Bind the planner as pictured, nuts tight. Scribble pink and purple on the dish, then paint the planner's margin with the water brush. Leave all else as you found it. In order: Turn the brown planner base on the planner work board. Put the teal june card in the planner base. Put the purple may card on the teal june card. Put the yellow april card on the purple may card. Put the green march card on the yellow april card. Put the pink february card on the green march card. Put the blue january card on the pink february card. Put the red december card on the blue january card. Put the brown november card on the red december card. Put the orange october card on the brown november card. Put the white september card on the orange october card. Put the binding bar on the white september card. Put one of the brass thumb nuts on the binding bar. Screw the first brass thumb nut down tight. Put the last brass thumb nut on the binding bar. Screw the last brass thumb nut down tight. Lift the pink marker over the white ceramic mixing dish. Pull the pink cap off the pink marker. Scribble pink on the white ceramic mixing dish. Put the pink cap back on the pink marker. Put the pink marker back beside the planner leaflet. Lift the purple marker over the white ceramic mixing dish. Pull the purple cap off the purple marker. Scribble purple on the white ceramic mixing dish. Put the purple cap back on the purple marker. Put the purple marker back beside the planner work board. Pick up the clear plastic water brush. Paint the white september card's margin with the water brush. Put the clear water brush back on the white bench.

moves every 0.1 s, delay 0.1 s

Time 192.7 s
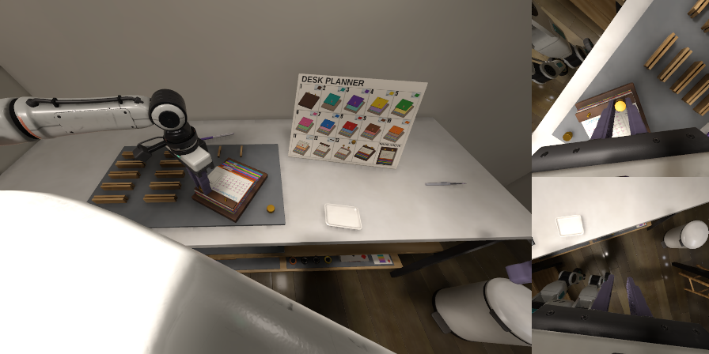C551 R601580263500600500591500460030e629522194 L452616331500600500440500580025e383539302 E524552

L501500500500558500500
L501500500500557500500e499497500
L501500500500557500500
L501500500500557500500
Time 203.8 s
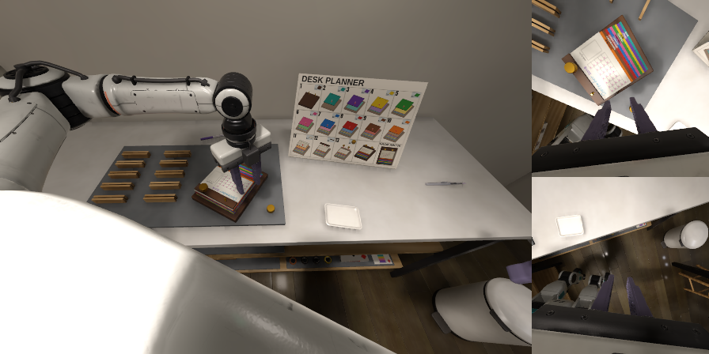C551 R601580263500600500591500460030e629522194 L489608327502600500572498569044e414540324 E524552

L518513493500466501500
L518512493500466501500
L517512492500466501500e521505505
L516513492500466501500
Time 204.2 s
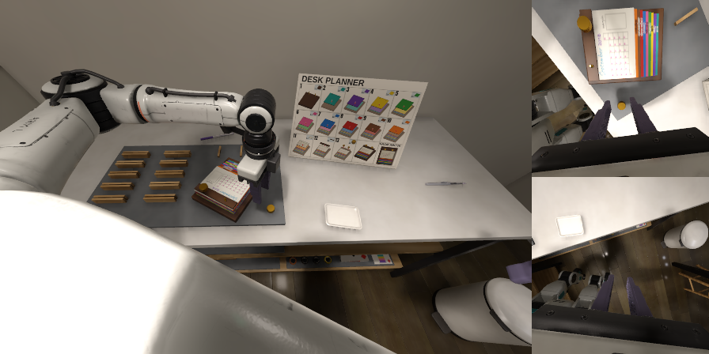C551 R601580263500600500591500460030e629522194 L498614324500600500528500596044e424544326 E524552

L513514493500470500500
L509517495500478499500
L505515497501487499500
L502508498
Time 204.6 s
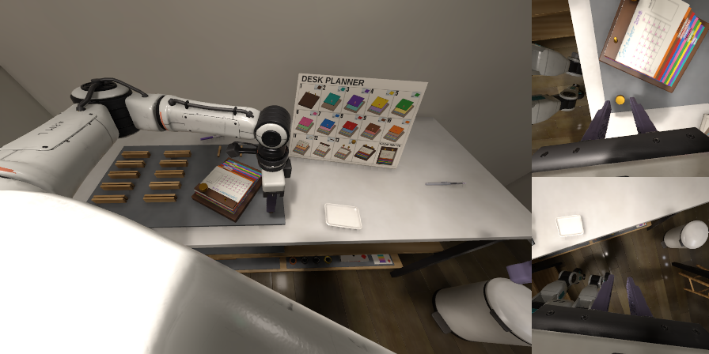C551 R601580263500600500591500460030e629522194 L503620321500600500491500600044e428547327 E524552

L501502499500499500500
hold
hold
hold
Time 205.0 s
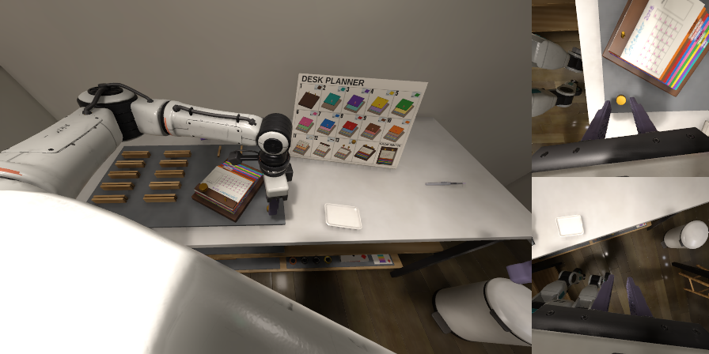C551 R601580263500600500591500460030e629522194 L503622321500600500486500599044e429548327 E524552

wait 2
L499510502
L499520502
L499520501
L500515500
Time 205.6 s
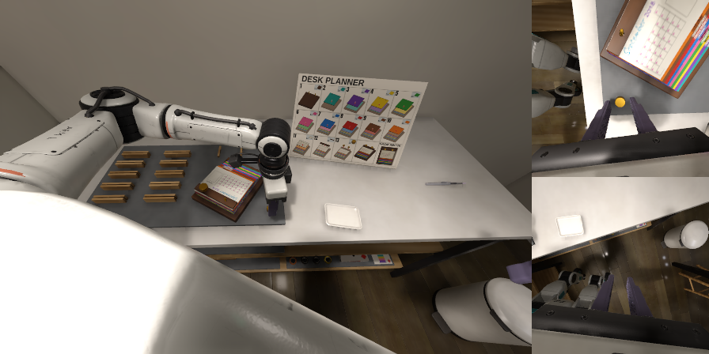C551 R601580263500600500591500460030e629522194 L503627321500600500486500599044e429551326 E524552

L500508500
L500503500499500500460
L501500500499500499460
L501500500500500499460
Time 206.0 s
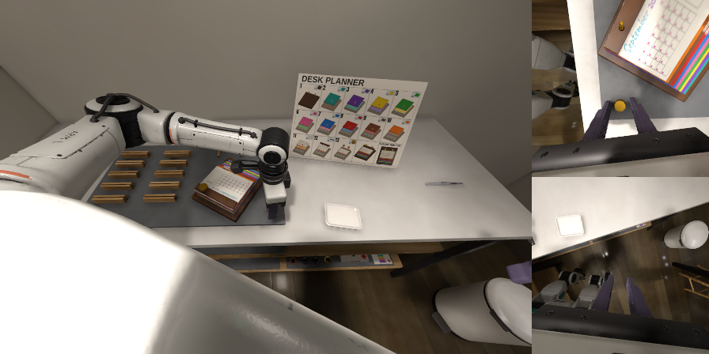C551 R601580263500600500591500460030e629522194 L503630321500600500486500599044e429552326 E524552

hold
L499500500500500501470
hold
L500497500500499500500
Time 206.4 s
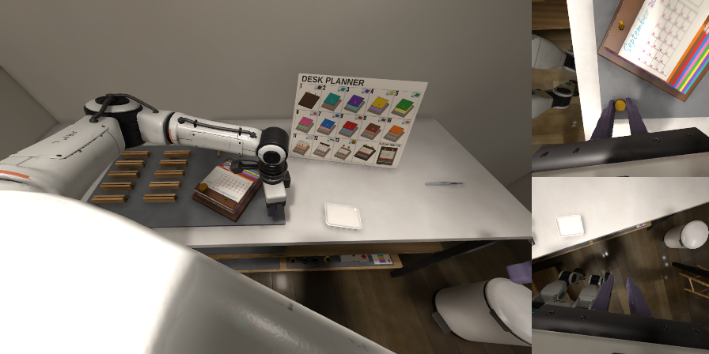C551 R601580263500600500591500460030e629522194 L503630321500600500486500599025e429552326 E524552

L499483500500495499500
L496468500500488499500
L490466501499475499500e485485500
L486472501498464498500e481486498
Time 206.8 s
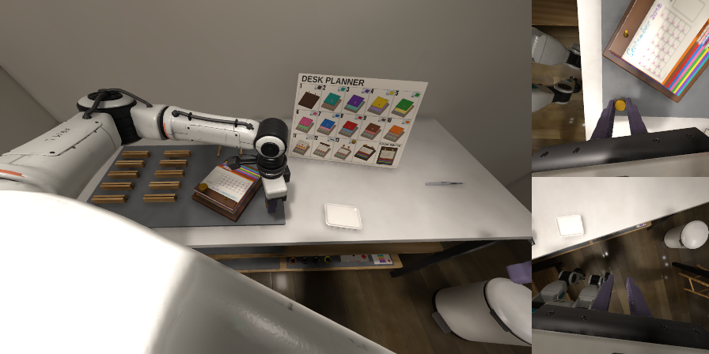C551 R601580263500600500591500460030e629522194 L502621321501600500472501596025e425548326 E524552

L483477501497458498500
L480480501497456499500
L477483501498456500500
L476485502498456500500
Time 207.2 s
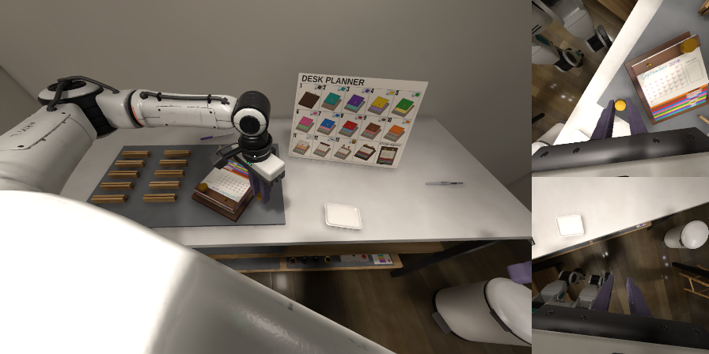C551 R601579263500600500591500460030e629522194 L493611322505600498420505559025e414544323 E524552

L475485502497455501500
L474486502496455502500
L474488502497455502500e478489489
L473490502498455503500
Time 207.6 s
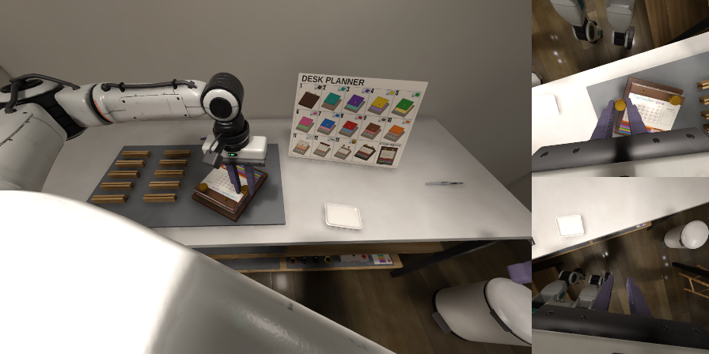C551 R601579263500600500591500460030e629522194 L484605323505600497400505503025e405542319 E524552

L473492502498455503500
L473496503498455503500
L472501503500455503500
L472506502501456503500
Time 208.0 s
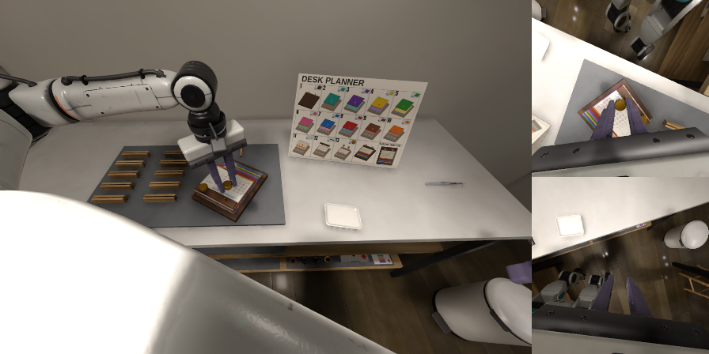C551 R601580263500600500591500460030e629522194 L470602324503600497427500431025e393539311 E524552

L476512502502463502500
L482515502502473502500
L490511500501485501500
hold
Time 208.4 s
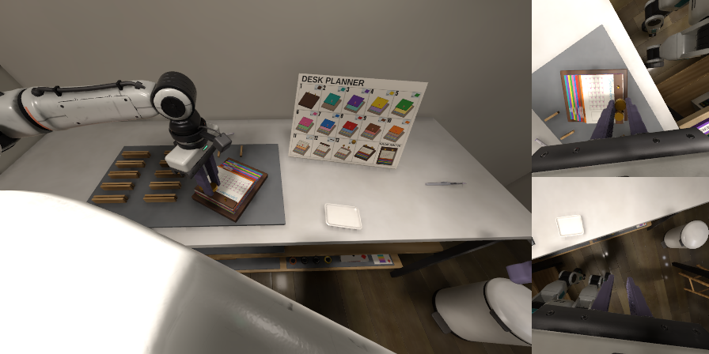C551 R601580263500600500591500460030e629522194 L461607325500600500467500406025e388540307 E524552

L500500500
hold
L500500500500500500500
L500500500
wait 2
L506502498
